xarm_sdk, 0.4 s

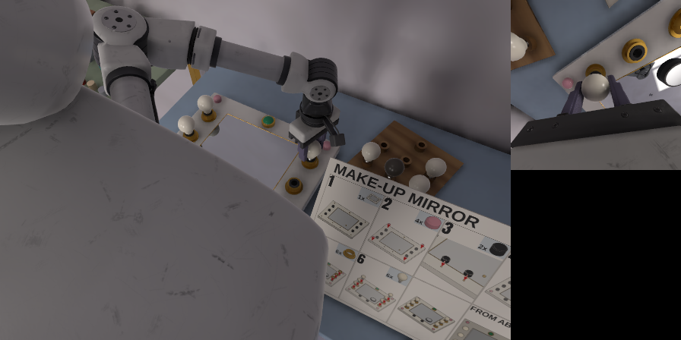R 653 -16 84, 0 1 -100, -94 33 0, 43. Base. Camera 164 -209 787, 44 33 -83, 53 -85 -6
arm.set_servo_cartesian([653.4, -16.4, 84.1, -180.0, 0.3, -109.2])
arm.set_gripper_position(335)
base.move(0.0, 0.0, 0.0)

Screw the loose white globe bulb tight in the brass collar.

arm.set_servo_cartesian([652.6, -19.2, 83.9, -180.3, 0.1, -162.1])
arm.set_gripper_position(305)
base.move(-0.1, 0.0, 0.0)
